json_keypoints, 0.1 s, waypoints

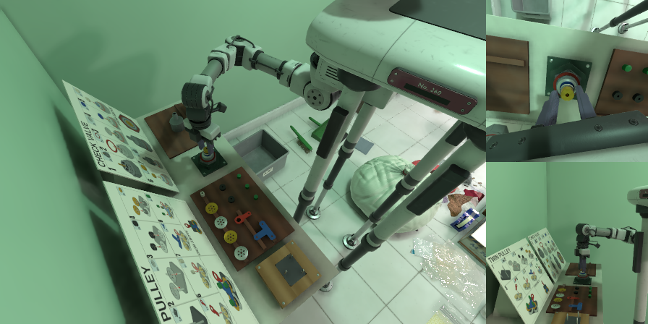R 446 358 78, -1 0 -100, -99 -14 1, 31. Base. Camera -26 678 744, 41 -44 -80, -74 -68 -1
{"arm": {"points": [446.9, 358.5, 198.4, 471.0, 361.9, 78.1, 420.8, 354.9, 78.6]}, "base": [0.0, 0.0, 0.000]}

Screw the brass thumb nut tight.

{"arm": {"points": [446.4, 358.4, 198.5, 455.5, 359.6, 78.4, 435.6, 357.1, 78.6]}, "base": [-0.7, 0.1, 0.000]}
